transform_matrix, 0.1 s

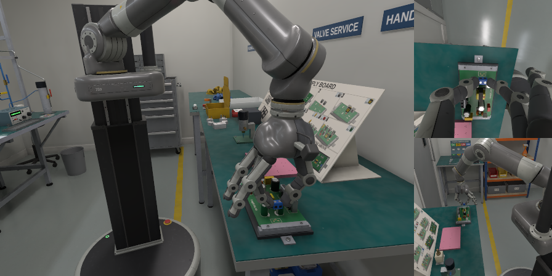R 640 324 879, -1 -4 -100, -23 -97 4, 14, tips 0 -20 175, 30 99 175, 0 17 177, -30 99 175. Base. Camera 1007 62 1159, -91 28 -31, 31 95 -4
matrix: 0.974 -0.227 -0.008 0.640 -0.227 -0.973 -0.044 0.324 0.002 0.044 -0.999 0.879; gripper: 0.014; thumb: 0.000 -0.020 0.175; index: 0.030 0.099 0.175; middle: 0.000 0.017 0.177; ring: -0.030 0.099 0.175
base: 0.000 0.000 0.000

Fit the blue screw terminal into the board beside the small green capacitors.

matrix: 0.973 -0.229 -0.004 0.639 -0.229 -0.973 -0.042 0.325 0.006 0.042 -0.999 0.876; gripper: 0.000; thumb: 0.000 -0.007 0.169; index: 0.030 0.098 0.175; middle: 0.000 -0.004 0.168; ring: -0.030 0.098 0.175
base: 0.000 0.000 -0.001
